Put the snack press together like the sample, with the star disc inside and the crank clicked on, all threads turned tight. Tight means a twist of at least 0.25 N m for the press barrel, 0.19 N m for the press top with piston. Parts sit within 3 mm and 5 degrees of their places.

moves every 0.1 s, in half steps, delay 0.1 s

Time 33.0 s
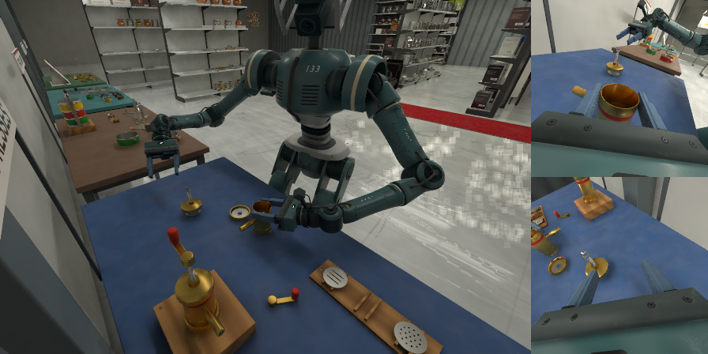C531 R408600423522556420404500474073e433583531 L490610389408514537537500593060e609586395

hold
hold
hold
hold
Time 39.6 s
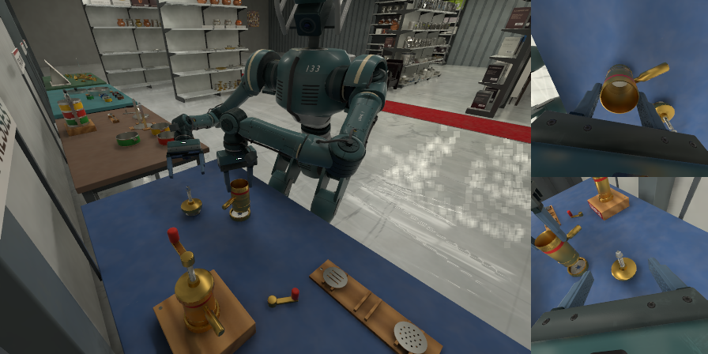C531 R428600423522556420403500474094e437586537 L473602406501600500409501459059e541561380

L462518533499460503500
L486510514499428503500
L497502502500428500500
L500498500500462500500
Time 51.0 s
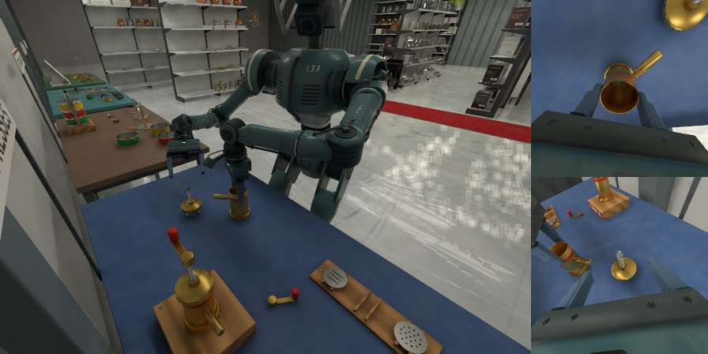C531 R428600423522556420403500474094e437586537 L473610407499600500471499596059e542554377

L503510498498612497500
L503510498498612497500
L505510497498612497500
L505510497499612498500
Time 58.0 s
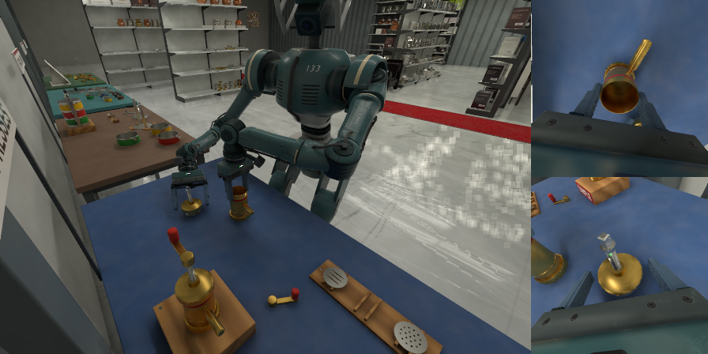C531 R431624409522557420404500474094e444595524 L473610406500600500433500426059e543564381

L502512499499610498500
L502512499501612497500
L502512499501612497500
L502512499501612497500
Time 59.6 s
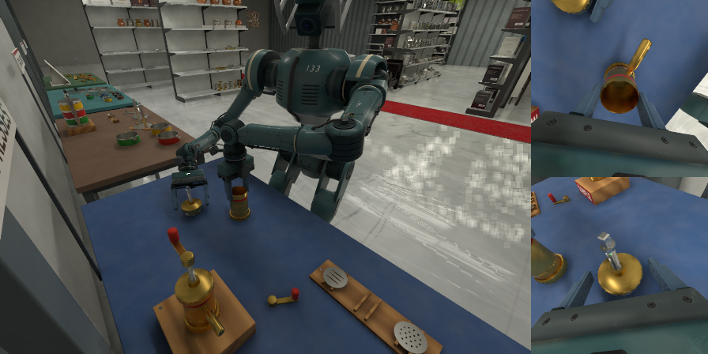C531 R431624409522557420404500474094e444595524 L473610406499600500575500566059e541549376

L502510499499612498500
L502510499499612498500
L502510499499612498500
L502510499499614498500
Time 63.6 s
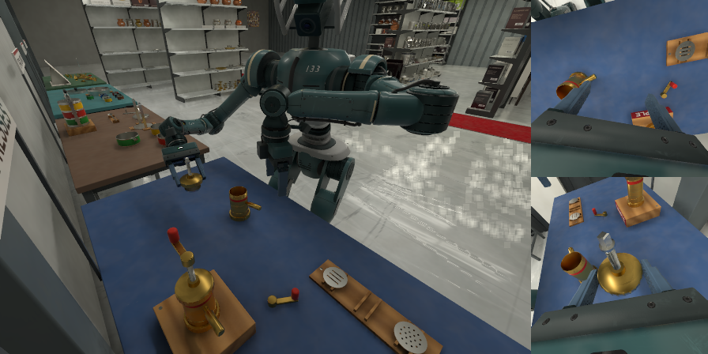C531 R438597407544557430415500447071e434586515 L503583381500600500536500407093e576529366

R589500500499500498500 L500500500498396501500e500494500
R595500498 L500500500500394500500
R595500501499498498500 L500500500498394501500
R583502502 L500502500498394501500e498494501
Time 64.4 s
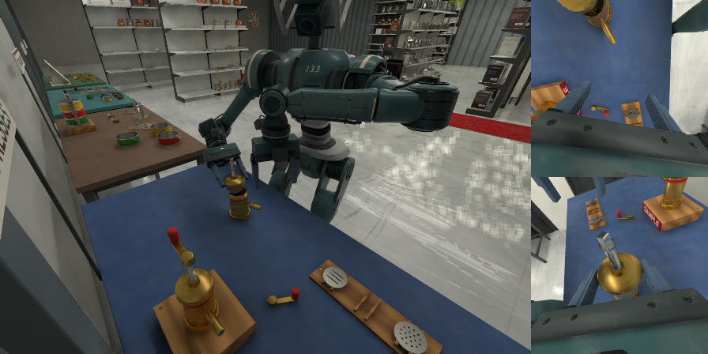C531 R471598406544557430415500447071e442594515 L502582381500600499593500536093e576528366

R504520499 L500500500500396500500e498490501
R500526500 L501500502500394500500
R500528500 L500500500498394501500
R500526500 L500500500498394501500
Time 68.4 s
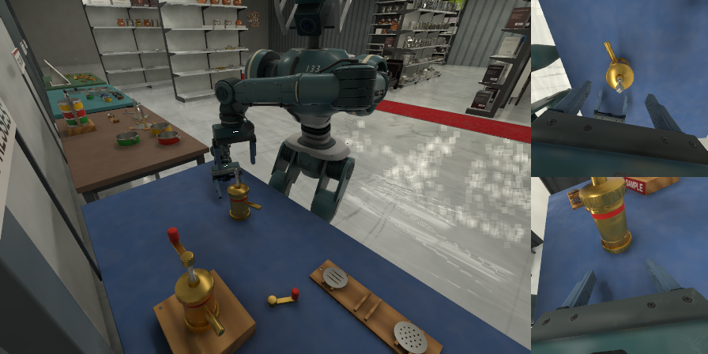C531 R464627429533548419407500463085e453594549 L473582407500600500411500455093e541521376

L500500500498430501500
L500500500500466500500
L500500500500492500500
hold
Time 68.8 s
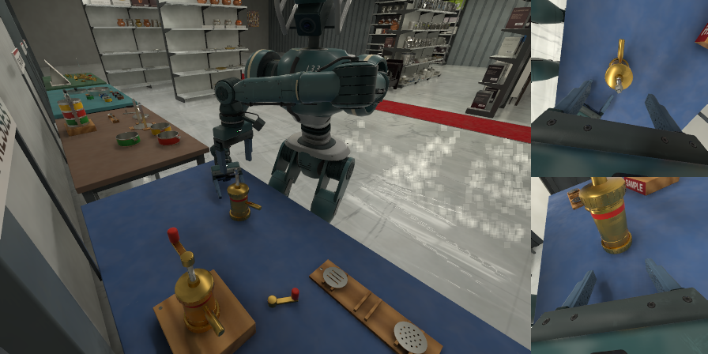C531 R464627429533548419407500463085e453594549 L473582407500600500436500423093e541520376

hold
L499524503500502500489
L498548504
L498566504500502500500
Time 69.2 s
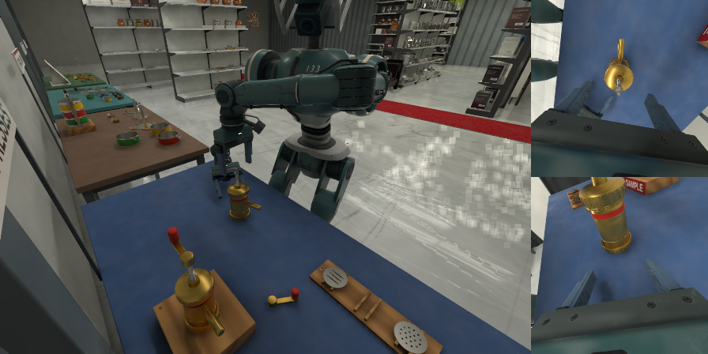C531 R464627429533548419407500463085e453594549 L473586407500600500435500424087e541521376

L498572504500504500500
L499564503
L500550500e494520502
L500538500e498512501
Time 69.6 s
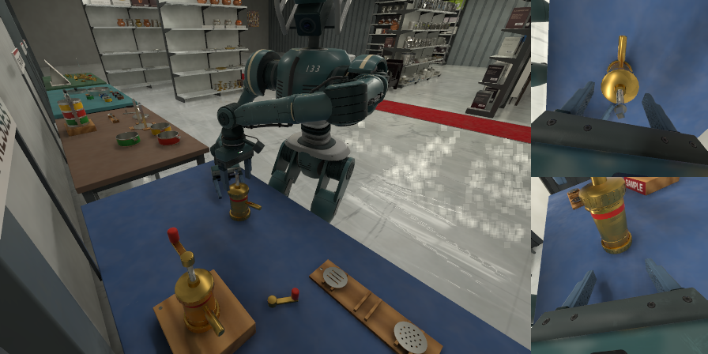C531 R464627429533548419407500463085e453594549 L473600407500600500434500425082e539528376

Re502502499 L500530500
L500514500
L500504500
hold
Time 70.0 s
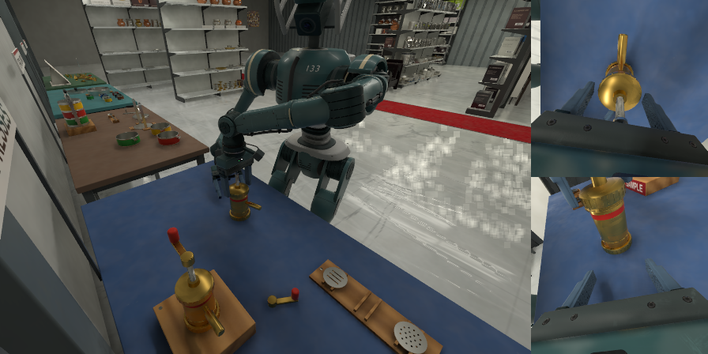C531 R464627429533548419407500463085e454594549 L473605407500600500434500425082e538530377

hold
L500498500500500500479
hold
hold
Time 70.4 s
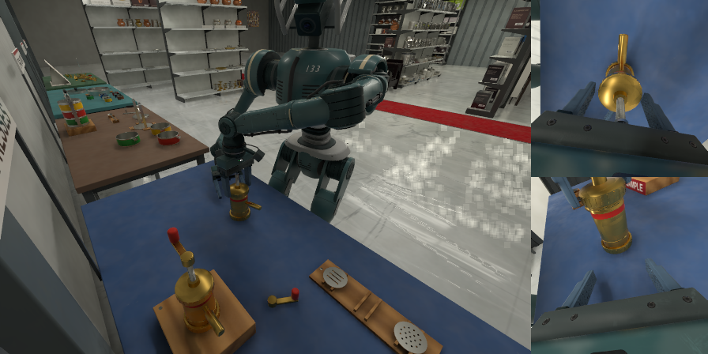C531 R464627429533548419407500463085e454594549 L473605407500600500434500425074e538530377

hold
L500500500500502500500
L500504500500516500500
L500508500500536500500
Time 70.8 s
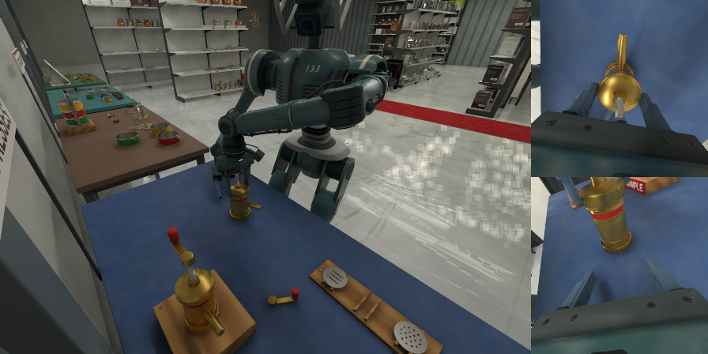C531 R464627429533548419407500463085e454594549 L473605407500600500432500426070e538530377

L500510500500568500500
L500510500502594499500
L500510500502606499500
L501510502502610499500
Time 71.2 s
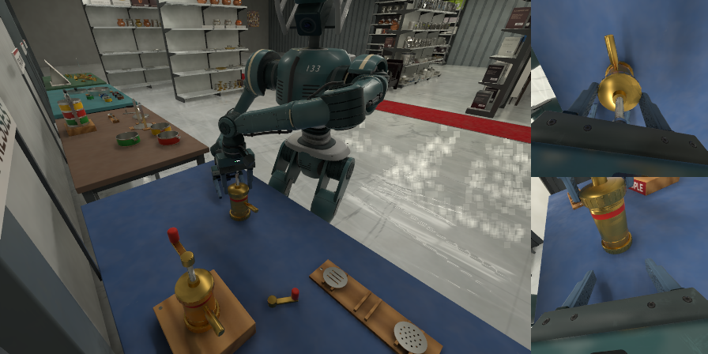C531 R464627429533548419407500463085e454594549 L473605407500600499404500473070e538531377

L501510502502610499500
L501508502501610497500
L500508500501610497500
L500508500501610497500
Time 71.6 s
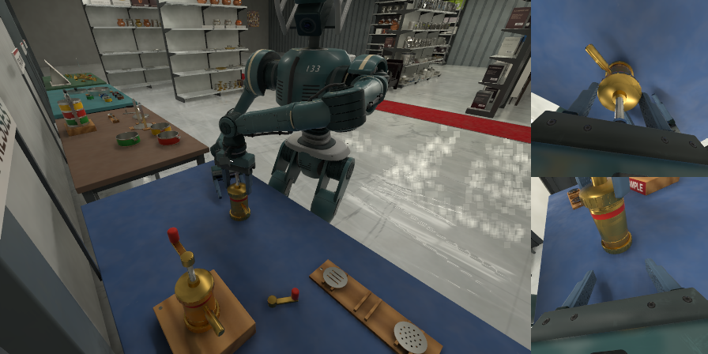C531 R464627429533548419407500463085e454594549 L473605407499600499414500552070e538532376

L503508501501610497500
L503508501501610497500
L500508500501610497500
L500508500499610498500
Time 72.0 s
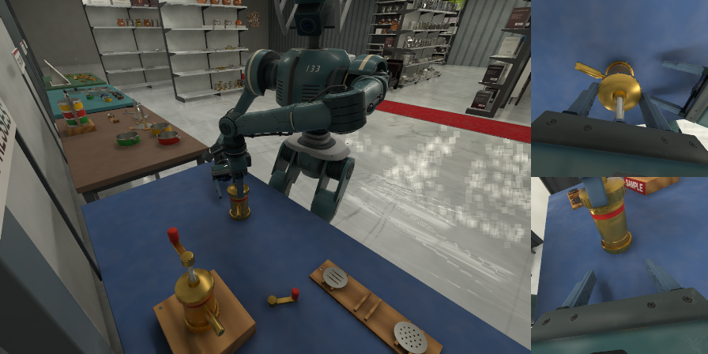C531 R464627429533548419407500463085e454594549 L473605407499600500479500598070e539532376

L500508500499610498500
L500508500499610498500
L500508500500610500500e498498501
L500508500502610499500
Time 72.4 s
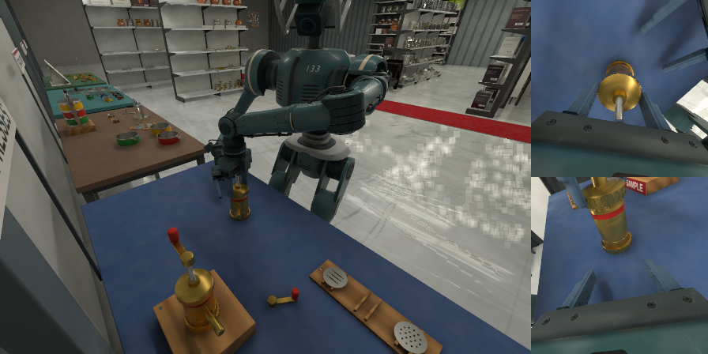C531 R464627429533548419407500463085e454594549 L473605407500600500557500582070e538533376

L501508502502610499500
L501508502501610497500
L501508502501610497500
L501508502501610497500
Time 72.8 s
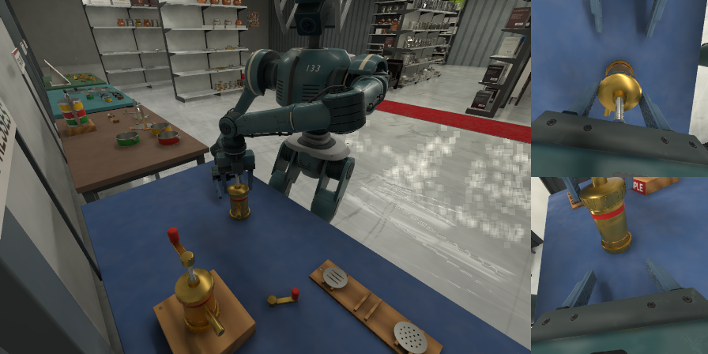C531 R464627429533548419407500463085e454594549 L473605407499600499599501514070e538533376

L501508502501610497500
L503506501501610497500
L503506501501610497500
L501506502499612496500
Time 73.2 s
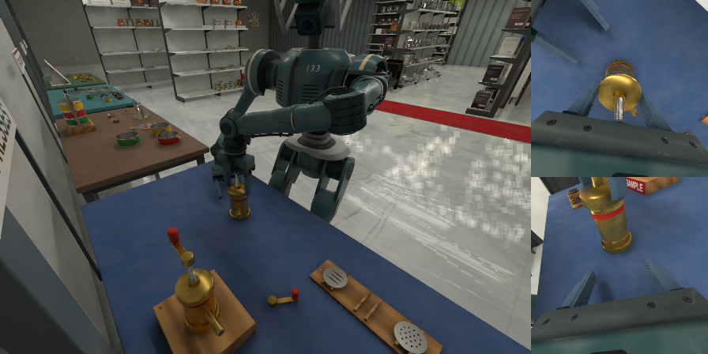C531 R464627429533548419407500463085e454594549 L473606407498600500578501438070e539533376

L501506502499610496500
L502506499499610496500
L502506499499610498500
L500506500499604498500
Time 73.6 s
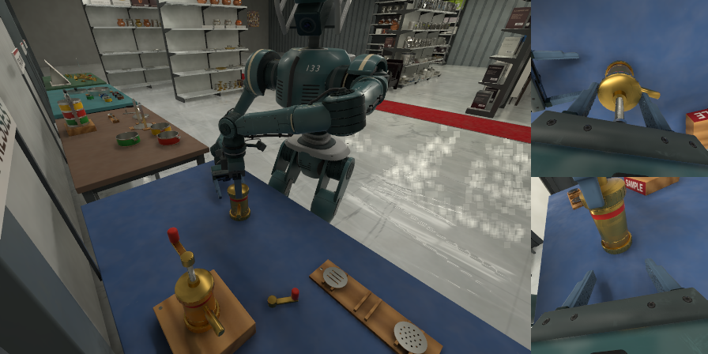C531 R464627429533548419407500463085e454594549 L473606407500600501507501400070e539534376

L500506500497564499500
L501506502497524499500
Le497494499
hold
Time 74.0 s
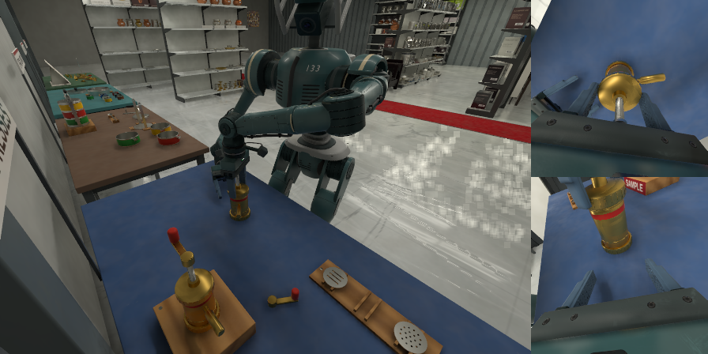C531 R464627429533548419407500463085e454594549 L473606407500600500469500405070e539534376

hold
L500506500500500500512
hold
hold
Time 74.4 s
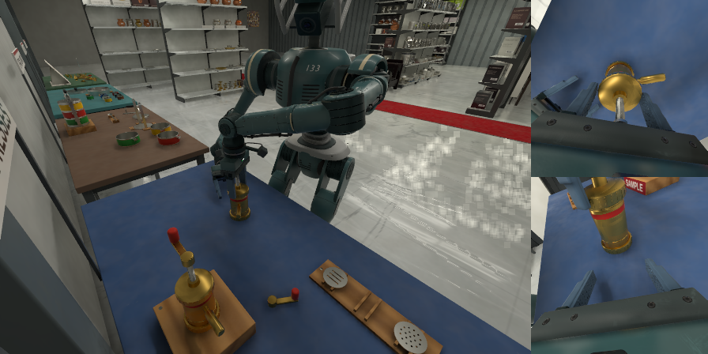C531 R464627429533548419407500463085e454594549 L473606407500600501469501405077e538533376

hold
L502498499498498501500
L502496499498484501500
L502494499500464500500
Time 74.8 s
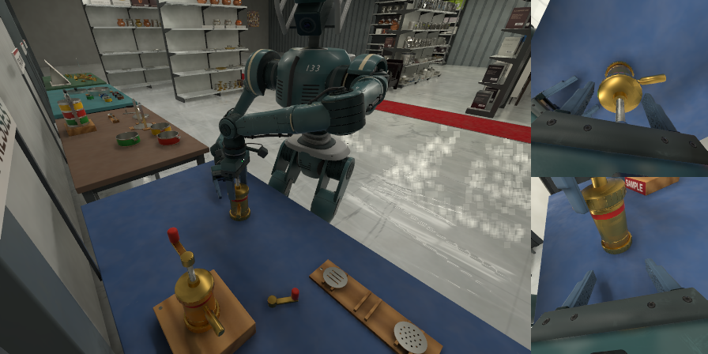C531 R464627429533548419407500463085e454594549 L473606407500600500471500404082e538533376

L500494500500432500500
L500498500500406500500
L500500500498394501500
L500500500498392501500e497496502
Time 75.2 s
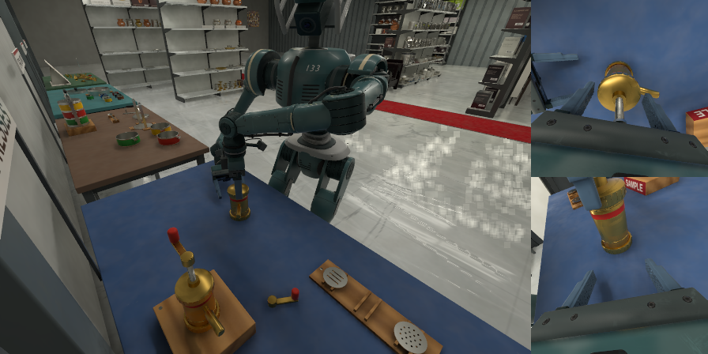C531 R464627429533548419407500463085e454594549 L473605407500600500526500403082e539533376

L500500500500392500500
L500500500500390500500
L500500500498390501500
L500500500498390501500e498496501
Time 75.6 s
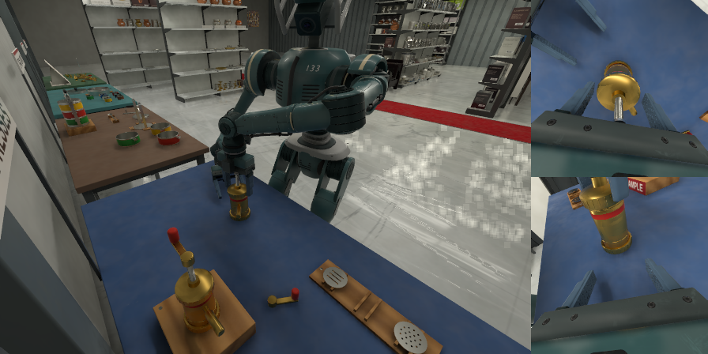C531 R464627429533548419407500463085e454594549 L473605407500600500588500453082e538533376

L500500500499392503500
L500500500499392503500
L500500500500392500500
L500500500500392500500e497496502
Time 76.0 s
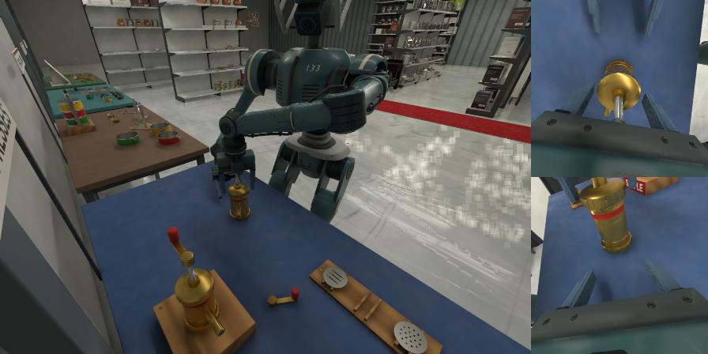C531 R464627429533548419407500463085e454594549 L473605407500600500595500533082e539532376

L500500500498392501500
L500500500498390501500
L500500500498390501500
L500500500498392501500
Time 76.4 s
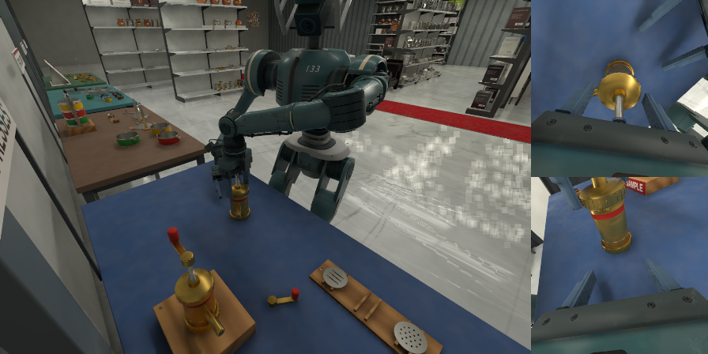C531 R464627429533548419407500463085e454594549 L473605407500600500541500591082e538532376

L500500500498392501500
L500500500499392503500e498492501
L500500500499392503500
L500500500500390500500
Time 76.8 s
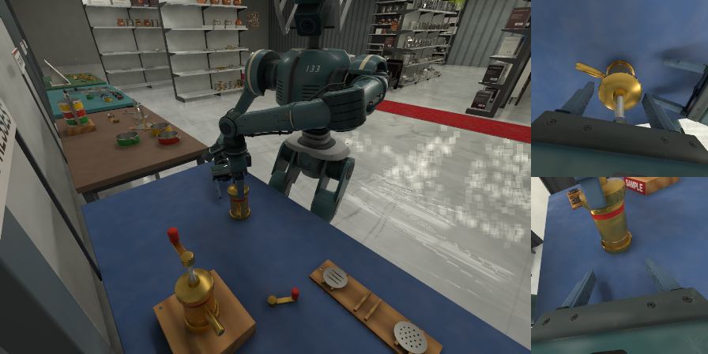C531 R464627429533548419407500463085e454594549 L473605407499600500462500592082e538531376

L500502500500390500500
L500500500498392501500
L500500500498392501500
L500500500500392500500
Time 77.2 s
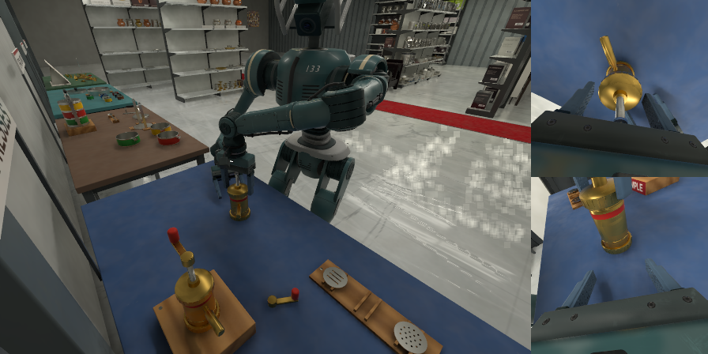C531 R464627429533548419407500463085e454594549 L473605407500600500406500535082e538531376

L500500500500392500500e497494502
L500500500498390501500
L500500500498390501500
L500500500498400501500
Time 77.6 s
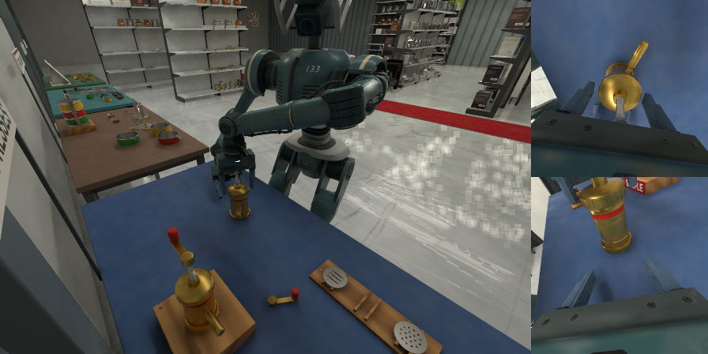C531 R464627429533548419407500463085e454594549 L473605407500600500411500455082e538530377

L500500500500438500500
L500500500500478500500
hold
hold
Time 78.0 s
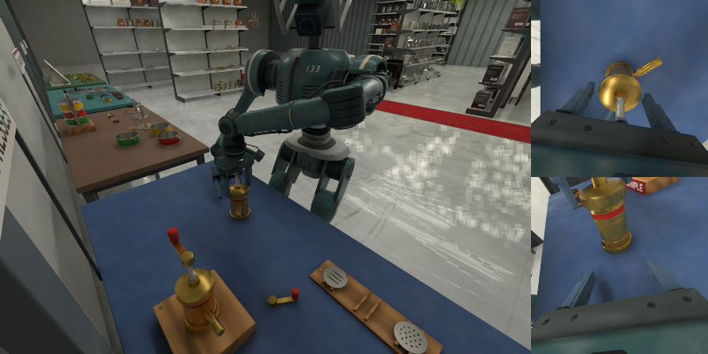C531 R464627429533548419407500463085e454594549 L473605407500600500434500425082e538530377

L500500500500500500479
hold
hold
hold
L500500500500504500500
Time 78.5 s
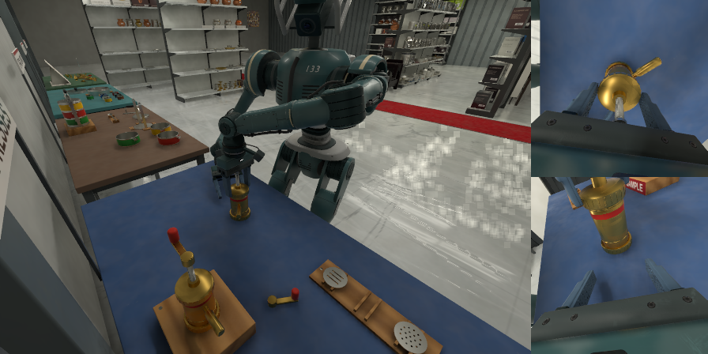C531 R464627429533548419407500463085e454594549 L473605407500600500434500425071e538530377

L500504500500516500500
L500508500500536500500
L501510502502568499500
L501510502502594499500
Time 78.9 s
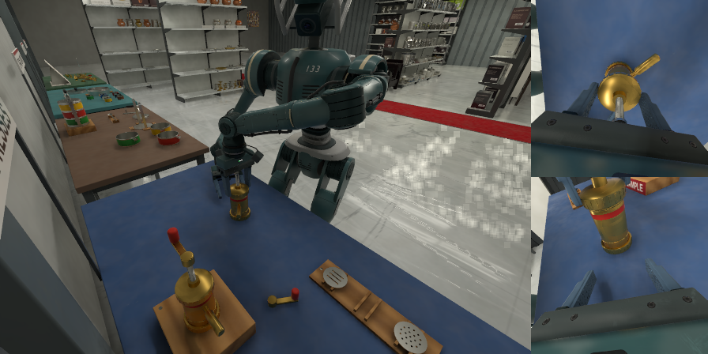C531 R464627429533548419407500463085e454594549 L473605407500600499425500434070e538530377

L501510502502606499500
L501510502502610499500
L503510501502612496500e498500501
L503510501502610496500
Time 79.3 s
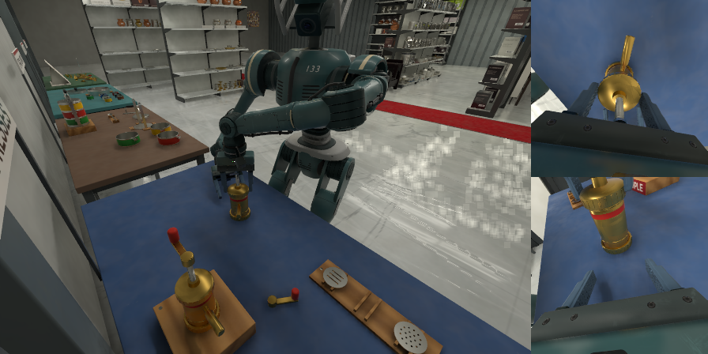C531 R464627429533548419407500463085e454594549 L473605407499600499400499503070e538531376

L503510501501610497500
L503508501499610496500
L503508501499610496500
L504508499499610496500
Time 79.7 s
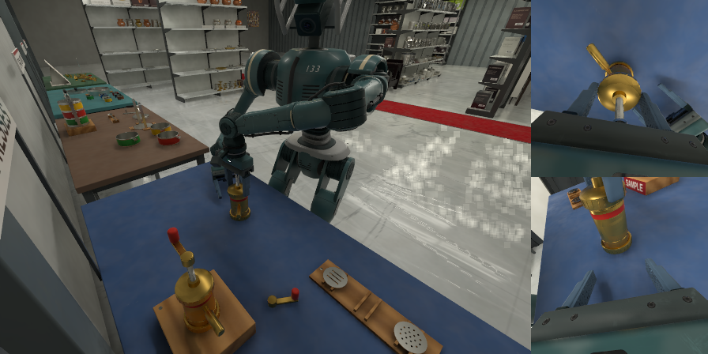C531 R464627429533548419407500463085e454594549 L473605407499600500434499575070e538531376

L504508499498610497500
L504508499498610497500
L504508499499610498500
L504508499499610498500
